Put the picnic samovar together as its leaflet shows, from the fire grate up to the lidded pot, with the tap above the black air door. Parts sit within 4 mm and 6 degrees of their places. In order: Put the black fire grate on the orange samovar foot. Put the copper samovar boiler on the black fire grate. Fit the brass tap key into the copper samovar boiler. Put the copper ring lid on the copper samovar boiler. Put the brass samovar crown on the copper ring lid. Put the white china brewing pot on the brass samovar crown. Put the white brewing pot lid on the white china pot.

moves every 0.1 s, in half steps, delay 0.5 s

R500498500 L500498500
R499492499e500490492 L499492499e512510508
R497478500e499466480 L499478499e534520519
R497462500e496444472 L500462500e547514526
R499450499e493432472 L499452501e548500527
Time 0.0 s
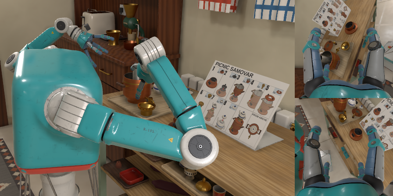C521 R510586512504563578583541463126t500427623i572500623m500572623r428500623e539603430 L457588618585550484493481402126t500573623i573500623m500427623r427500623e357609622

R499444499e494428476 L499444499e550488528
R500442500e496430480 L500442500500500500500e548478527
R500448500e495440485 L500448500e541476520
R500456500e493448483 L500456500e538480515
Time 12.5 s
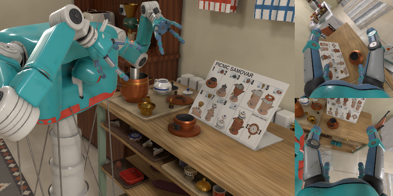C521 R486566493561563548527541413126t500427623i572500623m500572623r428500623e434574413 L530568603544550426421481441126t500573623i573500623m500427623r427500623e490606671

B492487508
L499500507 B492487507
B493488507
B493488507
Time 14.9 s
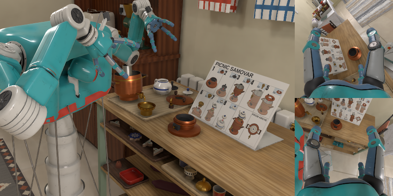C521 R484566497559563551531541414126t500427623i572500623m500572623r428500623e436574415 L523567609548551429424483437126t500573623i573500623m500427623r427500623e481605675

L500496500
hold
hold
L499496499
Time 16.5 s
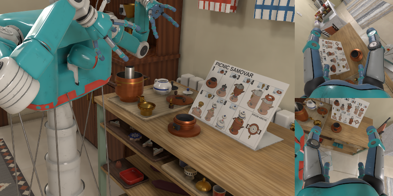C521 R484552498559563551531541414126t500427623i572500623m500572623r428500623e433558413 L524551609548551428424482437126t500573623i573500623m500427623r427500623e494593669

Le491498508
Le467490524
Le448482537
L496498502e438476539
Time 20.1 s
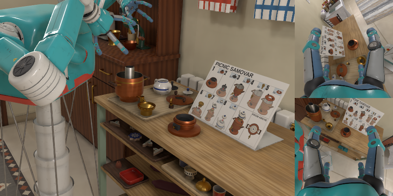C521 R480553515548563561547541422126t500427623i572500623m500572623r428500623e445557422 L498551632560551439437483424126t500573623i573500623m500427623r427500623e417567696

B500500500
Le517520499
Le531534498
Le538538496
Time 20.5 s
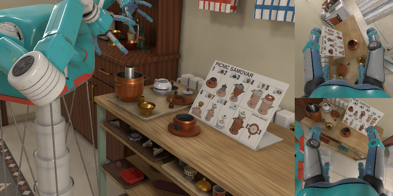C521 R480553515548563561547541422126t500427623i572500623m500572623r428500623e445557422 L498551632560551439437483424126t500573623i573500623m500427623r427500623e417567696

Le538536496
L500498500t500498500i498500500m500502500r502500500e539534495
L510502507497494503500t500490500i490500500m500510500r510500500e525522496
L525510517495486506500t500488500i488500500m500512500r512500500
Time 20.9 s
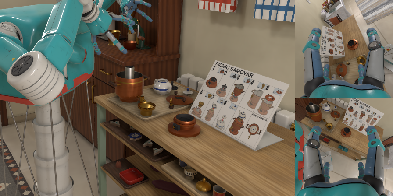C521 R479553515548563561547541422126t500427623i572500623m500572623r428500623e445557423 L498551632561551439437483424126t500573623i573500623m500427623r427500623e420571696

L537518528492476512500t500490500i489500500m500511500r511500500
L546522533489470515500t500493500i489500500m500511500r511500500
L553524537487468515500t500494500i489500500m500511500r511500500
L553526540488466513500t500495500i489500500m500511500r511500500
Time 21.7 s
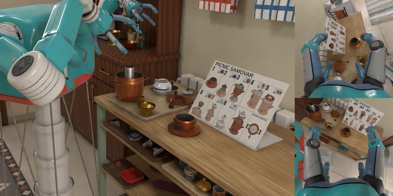C521 R480553515548563561547541422126t500427623i572500623m500572623r428500623e445557422 L509556639567553448458470415098t500557624i554500624m500446624r446500624e427576695

L549526541489466515500t500492500i488500500m500512500r512500500
L546524541489466515500t500490500i487500500m500513500r513500500
L542524543491466513500t500488500i494500500m500506500r506500500
L538524545492466512500t500487499i494500499m500506499r506500499
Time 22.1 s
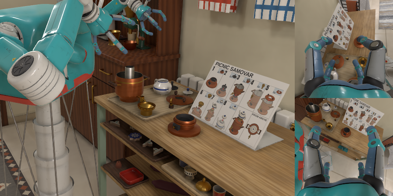C521 R480553515548563561547541422126t500427623i572500623m500572623r428500623e445557422 L521562647572557461484458410076t500548624i541500624m500459624r459500624e429572696

L534524546492464512500t500492499
L531524546491464510500t500491497i483500494m500517494r517500494
L528524547492464509500t500496500i499500500m500501500r501500500
L525524550493464510500t500492498i490500496m500510496r510500496
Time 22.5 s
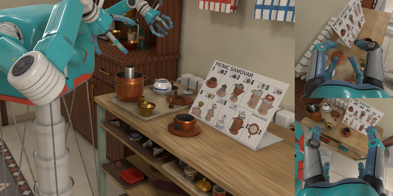C521 R480553515548563561547541422126t500427623i572500623m500572623r428500623e445557422 L532568657574562474511451413051t500536624i528500624m500472624r472500624e433568697

L521524551493464510500t500502501i507500502m500493502r493500502
L518524551495464509500t500501501i506500502m500494502r494500502
L517524553495462509500
L513524555496462507500
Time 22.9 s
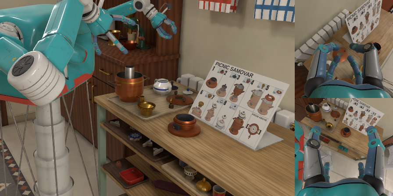C521 R480553515548563561547541422126t500427623i572500623m500572623r428500623e445557422 L539574667573567490537448423030t500525622i518500621m500482621r482500621e437565698

L509524556496462507500
L506522556498462509500
L505522558498462509500
L505524558499462507500e514480499
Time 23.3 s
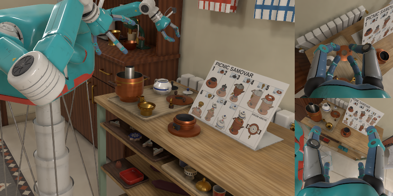C521 R480553515548563561547541422126t500427623i572500623m500572623r428500623e445557422 L543580679569572506560448439035t500525623i524500623m500476623r476500623e440562698

L503528559499462507500e521480497
L502530558499462507500e523480499
L502538558499462507500
L503544559499462507500
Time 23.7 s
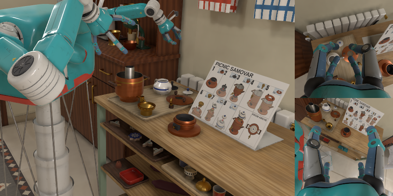C521 R480553515548563561547541422126t500427623i572500623m500572623r428500623e445557422 L545586691560577522577451460036t500525623i525500623m500475623r475500623e444559698

L503554556497466506500
L503558548497470506500
L501562541499474504500
L502562531500480503500
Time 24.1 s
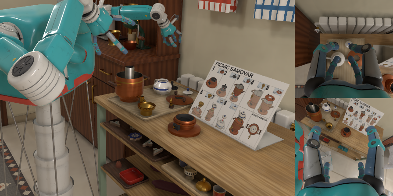C521 R480553515548563561547541422126t500427623i572500623m500572623r428500623e445557423 L546593704547580537588455484036t500525623i525500623m500475623r475500623e449555697

L501568523500486503500
L502568518500490503500e521534492
L501570511499492501500
L500568506
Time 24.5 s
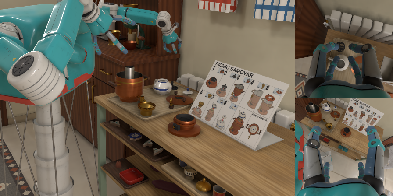C521 R480553515548563561547541422126t500427623i572500623m500572623r428500623e445557422 L546604714535582545591459504036t500525623i525500623m500475623r475500623e454554696

L500572503
L501570501
L500564500
L499552501
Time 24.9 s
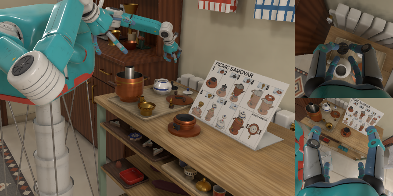C521 R480552515548563561547541422126t500427623i572500623m500572623r428500623e445557422 L547620720528583548591461514036t500525623i525500623m500475623r475500623e460562693

L499532501
L500512500
hold
hold
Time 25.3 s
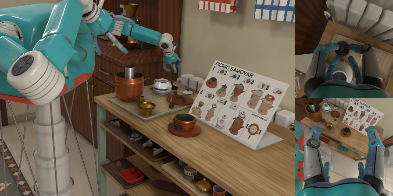C521 R480553515548563561547541422126t500427623i572500623m500572623r428500623e445557422 L547636721528583548591461515036t500525623i525500623m500475623r475500623e462572691

hold
hold
hold
L497494500
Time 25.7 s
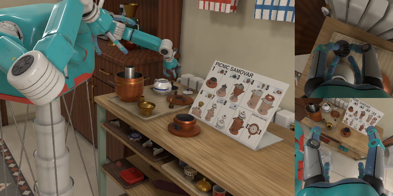C521 R480553515548563561547541422126t500427623i572500623m500572623r428500623e445557422 L547641721528583548591461515036t500525623i525500623m500475623r475500623e463575690

hold
L499496501
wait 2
L496518507
L492538515
L494546516
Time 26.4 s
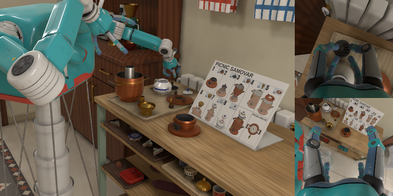C521 R480553515548563561547541422126t500427623i572500623m500572623r428500623e445557422 L547640721528583548591461515036t500525623i525500623m500475623r475500623e463575690

L498546514
L500544508
L503536505
L502520504
hold
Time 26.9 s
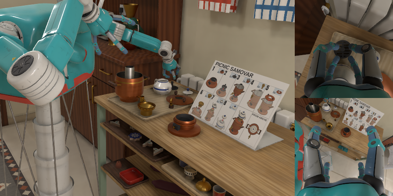C521 R480553515548563561547541422126t500427623i572500623m500572623r428500623e445557422 L546646723528583548591461515036t500525623i525500623m500475623r475500623e463579689

hold
Lt500496500i496500500m500504500r504500500
Li495500500m500505500r505500500
Lt500495500i495500500m500505500r505500500
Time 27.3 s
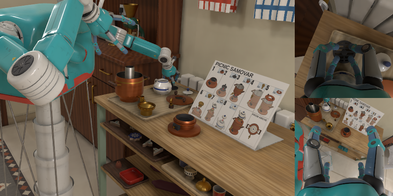C521 R480553515548563561547541422126t500427623i572500623m500572623r428500623e445557422 L546654725528583548591461515036t500525623i525500623m500475623r475500623e465583686

Lt500496500i495500500m500505500r505500500
Lt500496500i495500500m500505500r505500500
L500498500t500496500i495500500m500505500r505500500
Lt500496500i495500500m500505500r505500500
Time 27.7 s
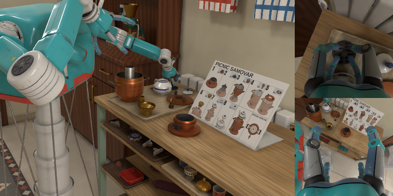C521 R480553515548563561547541422126t500427623i572500623m500572623r428500623e445557422 L546655725528583548591461515033t500523623i523500623m500477623r477500623e465584686

Lt500496500i495500500m500505500r505500500
Lt500496500i495500500m500505500r505500500
Lt500495500i495500500m500505500r505500500
Lt500497498i495500497m500505497r505500497
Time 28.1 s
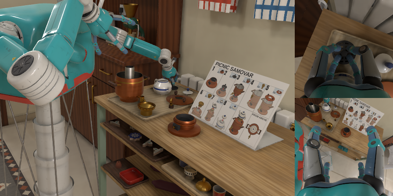C521 R480553515548563561547541422126t500427623i572500623m500572623r428500623e445557422 L546655725528583548591461515022t500518623i517500623m500483623r483500623e465584686

Lt500494496i488500493m500511493r511500493
Lt500490493i483500489m500517489r517500489
hold
L500494500m500515491r516500491
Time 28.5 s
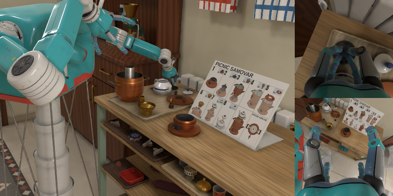C521 R480553515548563561547541422126t500427623i572500623m500572623r428500623e445557422 L546655725528583548591461515014t500514623i514500624m500487624r487500624e465584686

L499482501t500491495i485500491
L499468501
L499460501
L497464500
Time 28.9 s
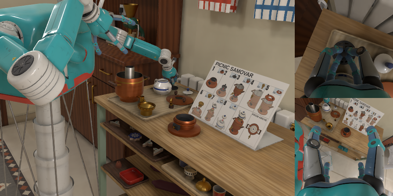C521 R480553515548563561547541422126t500427623i572500623m500572623r428500623e445557422 L546655725528583548591461515011t500512622i512500623m500489622r488500623e465584686

L500476500
hold
hold
hold
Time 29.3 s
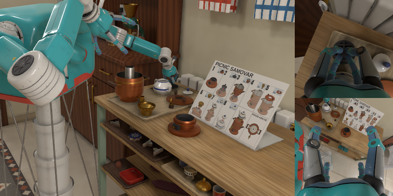C521 R480553515548563561547541422126t500427623i572500623m500572623r428500623e445557422 L546651725528583548591461515010t500512622i511500622m500489622r488500623e464581687

L499470499500502500500
L498442493500504500500
L498420472500512500500
L499418448500522500500
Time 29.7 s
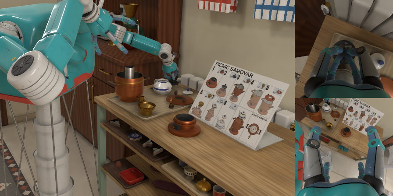C521 R480553515548563561547541422126t500427623i572500623m500572623r428500623e445557422 L547647725528583548591461515010t500512622i511500622m500489622r488500623e464579688

L500430428500530500500e474444520
L501452412499536501500
L502474408497538500500
L503482406497540500500
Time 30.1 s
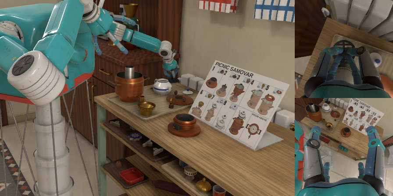C521 R480553515548563561547541422126t500427623i572500623m500572623r428500623e445557422 L547640724529583548591461513010t500512622i511500622m500489622r488500623e462572691

L502492408499538501500
L503496406499538501500
L503496406497540500500
L503496406497540500500
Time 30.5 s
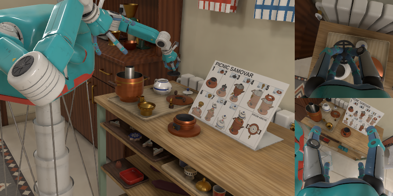C521 R480553515548563561547541422126t500427623i572500623m500572623r428500623e445557423 L548627707539583539592461491010t500512622i511500622m500489622r488500623e457561695

L503496406497540500500
L505496405497540500500
L505496408500538500500
L503496406500538500500
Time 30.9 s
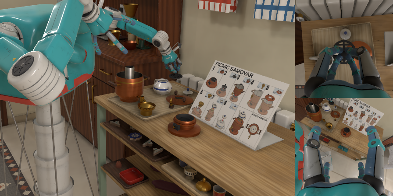C521 R480553515548563561547541422126t500427623i572500623m500572623r428500623e445557423 L549627686548584526586462465010t500512622i511500622m500489622r488500623e457560695

L503496406499540501500
L505496408499540501500
L503496406497540500500
L503496406497540500500
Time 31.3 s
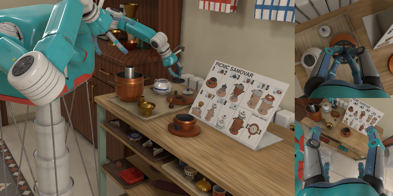C521 R480553515548563561547541422126t500427623i572500623m500572623r428500623e445557423 L550626666553584510572462442010t500512622i511500622m500489622r488500623e460562693

L503496406500540500500
L506496406500538500500
L506496406499538501500
L505496408499540501500
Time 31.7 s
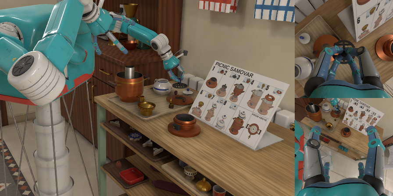C521 R480553515548563561547541422126t500427623i572500623m500572623r428500623e445557422 L551626645553585495553462424010t500512622i511500622m500489622r488500623e466568690

L503496406500540500500
L503498406500538500500
L505504408500538500500
L503510409499538501500
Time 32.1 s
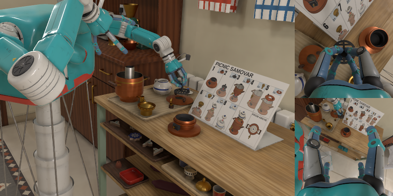C521 R480553515548563561547541422126t500427623i572500623m500572623r428500623e445557422 L552627625549585480529462412010t500512622i511500622m500489622r488500623e475575684

L504520420499534501500
L502530435500528500500
L500540457500518500500
L499540477500510500500
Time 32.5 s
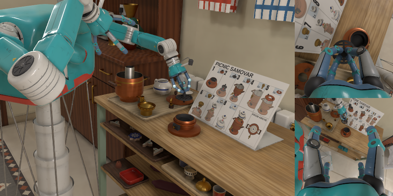C521 R480553515548563561547541422126t500427623i572500623m500572623r428500623e445557422 L553627604540585467503463407010t500512622i511500622m500489622r488500623e485581675

L498526490
hold
hold
hold
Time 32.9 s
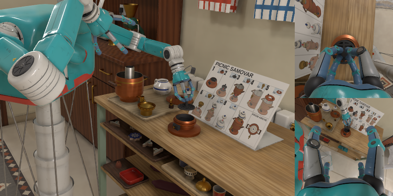C521 R480553515548563561547541422126t500427623i572500623m500572623r428500623e445557423 L554633588531586459482463409010t500512622i511500622m500489622r488500623e491587665

L499498504
L499500507
L496500510497500500500
L496500510
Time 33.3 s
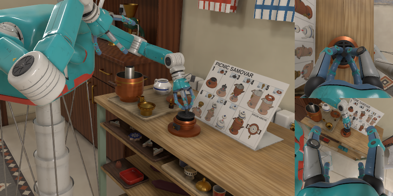C521 R480553515548563561547541422126t500427623i572500623m500572623r428500623e445557422 L554638586529586458479463410010t500512622i511500622m500489622r488500623e491589664

L496504507497498500500
L496506507
L496506504
L499506501
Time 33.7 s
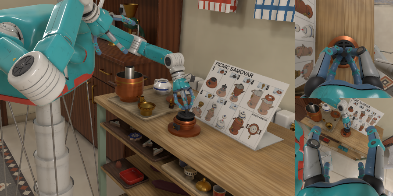C521 R480553515548563561547541422126t500427623i572500623m500572623r428500623e445557422 L554639587529586458479462410010t500512622i511500622m500489622r488500623e491589665

L499508499
L497508500
L499508501
L499508501
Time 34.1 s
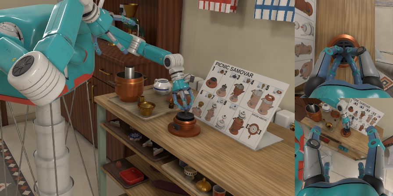C521 R480553515548563561547541422126t500427623i572500623m500572623r428500623e445557422 L553640589530585457480461410010t500512622i511500622m500489622r488500623e489590666

L499508501
L497508500
L497506500
hold
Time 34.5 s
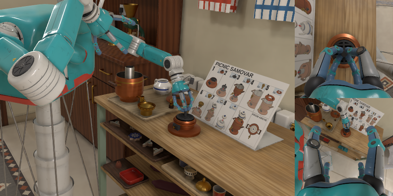C521 R480553515548563561547541422126t500427623i572500623m500572623r428500623e445557422 L553643589530585457480461410010t500512622i511500622m500489622r488500623e489591665

L500496500
L500496500
Lt500491496i485501492m499515492r516501491
R501500501503504503500 Lt500496498i492501496m499508496r509501496
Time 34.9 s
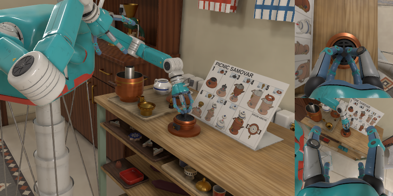C521 R480553515548563561547541422126t500427623i572500623m500572623r428500623e445557423 L553645589530585457480461410010t500512622i511500622m500489622r488500623e489592665

R507506501506508508500 Lt500500499i499500500m500501500r501500500
R513514501511516512500 L497484503t500501500i501500500m500499500r499500500
R516518501515522516500 L495464506t500502500i502500500m500498500r498500500
R517522502517524520500 L491446513500498500500t500503500i503500499m500497499r497500499
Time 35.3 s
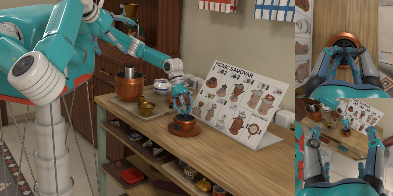C521 R480553515548563561547541422126t500427623i572500623m500572623r428500623e445557423 L553645589530585457480461410010t500512622i511500622m500489622r488500623e489592665

R520524502517526520500 L488440522503496503500t500507500i508500499m500492499r492500499
R523524502517526520500 L486446533505492507500t500507500i508500500m500491500r492500500
R523522502518526522500 L484454545508486509500t500514501i515500501m500485501r485500501
R523522502518526522500 L479462559509480514500t500520501i521500501m500479501r480500501
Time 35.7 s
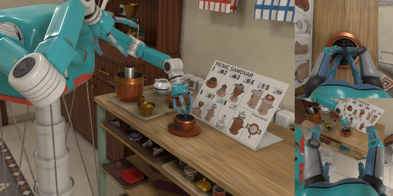C521 R482555515549562561537548421126t500427623i572500623m500572623r428500623e445560423 L553644589529585457480461410014t500514622i513500623m500487623r486500623e489590666

R521524503517526520500 L476464572512474516500t500521500i522500500m500478500r478500500
R521522503517526520500 L472466579514472518500t500514500i516500500
R521522500518528522500 L473468581514470518500
R521524500518528522500 L473472581514470518500
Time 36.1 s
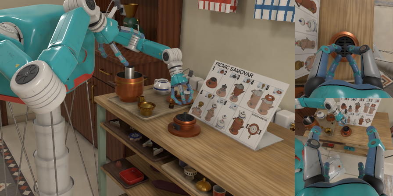C521 R487561515551562559513563423126t500427623i572500623m500572623r428500623e446565424 L550632594529587460486462408029t500522622i520500622m500479623r479500623e488583672

R523522502517526520500 L470474578517470517500
R521522503517526520500 L469476577517470517500
R520524502517526520500 L467474575515470516500
R520522502517526520500 L462474573516470515500
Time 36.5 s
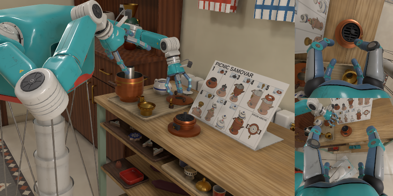C521 R492566515553563558488573432126t500427623i572500623m500572623r428500623e447570426 L545625610525593473508470405073t500544623i542500623m500457623r457500623e483572680

R523522502518526522500 L459474570518470513500
R523522502518526522500 L456474568518470510500
R521524503517526520500 L453474568518470510500
R521524500517526520500 L450474565519470509500
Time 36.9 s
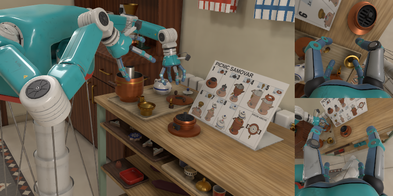C521 R497572516554564555464577447126t500427623i572500623m500572623r428500623e448575429 L539620627517598488532483407076t500545623i544500623m500455623r455500623e478561685

R521522500518526522500 L447474562519468509500
R523522502517526520500 L442476558520468507500
R521522503517526520500 L440476559520470507500
R523522502517526520500 L437476559520470507500
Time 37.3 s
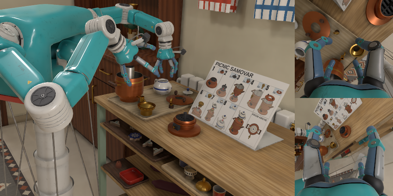C521 R502577516554565553443575466126t500427623i572500623m500572623r428500623e449580432 L530615643510599504553498416076t500545623i545500623m500455623r455500623e471548689

R521522500518526522500 L434478556522470506500
R523524502518526522500 L435484552520470505500
R523522502517526520500 L438490549519472506500
R523522502517526520500 L443500540514478505500
